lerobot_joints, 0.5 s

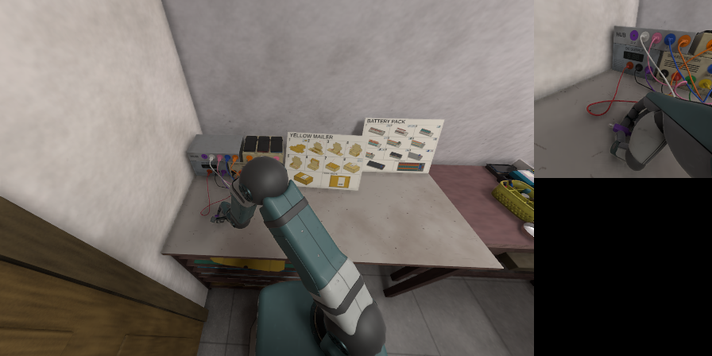R joints -44 48 116 -32 48, 452 430 -3, -7 56 -83, 99 13 0, 1, tips 18 34 106, 19 56 108, 7 45 65. Torso joints 625. Base. Camera 19 176 757, 68 3 -74, 4 -100 0
{"j1.pos": -44.2, "j2.pos": 47.6, "j3.pos": 115.7, "j4.pos": -31.8, "j5.pos": 48.4, "grip.pos": 1, "thumb_x.pos": 18.4, "thumb_y.pos": 34.4, "thumb_z.pos": 106.4, "index_x.pos": 18.6, "index_y.pos": 56.5, "index_z.pos": 107.7, "middle_x.pos": 6.8, "middle_y.pos": 44.6, "middle_z.pos": 65.2, "t1.pos": 625.5, "forward.pos": 0.0, "left.pos": 0.0, "turn_left.pos": 0.0}

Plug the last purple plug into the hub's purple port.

{"j1.pos": -43.4, "j2.pos": 41.1, "j3.pos": 113.2, "j4.pos": -20.8, "j5.pos": 62.6, "grip.pos": 0, "thumb_x.pos": 19.5, "thumb_y.pos": 50.6, "thumb_z.pos": 97.5, "index_x.pos": 21.6, "index_y.pos": 41.3, "index_z.pos": 97.6, "middle_x.pos": 6.8, "middle_y.pos": 44.4, "middle_z.pos": 62.8, "t1.pos": 625.4, "forward.pos": 0.1, "left.pos": 0.0, "turn_left.pos": 0.0}
